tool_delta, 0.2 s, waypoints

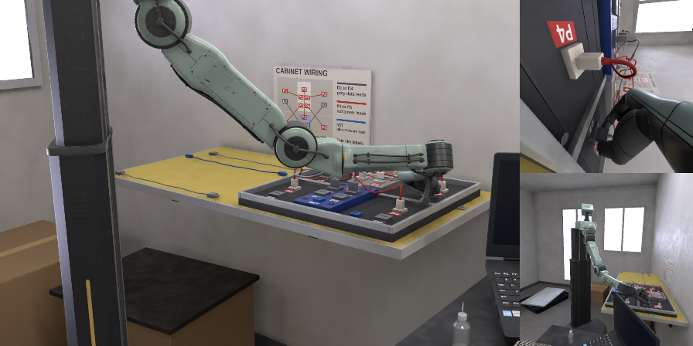R 454 482 1697, 57 59 58, -66 -9 74, 11, tips 15 34 148, 22 75 150, 8 54 75, -13 51 67. Base. Camera 531, -1 24 97, 100 2 0

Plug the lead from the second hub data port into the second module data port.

R499500499500500500499t501500499i500501500m500500501r500500500 B500500500
